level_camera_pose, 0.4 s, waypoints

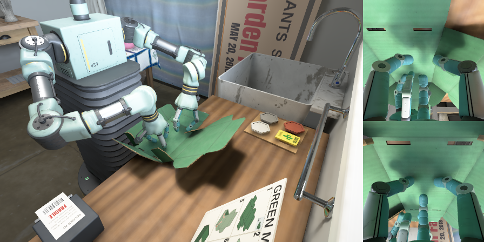R -84 570 629, 17 96 21, -44 -12 89, 39, tips 0 -28 147, 23 17 147, -22 13 146. L -1 545 686, -20 94 -27, 98 18 -11, 43, tips 0 29 146, 26 -15 146, -26 -15 147. Base. Camera 1362, 0 60 80, 100 0 0
R479642407517596521456488589039t500500500i500500500m500500500 L500636422480594473598518489043t500500500i500500500m500500500 B500500500

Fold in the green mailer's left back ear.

R478648407516596522457486589038t500501501i504486501m500500501 L499620436480594473598518489044t500502501i500501500
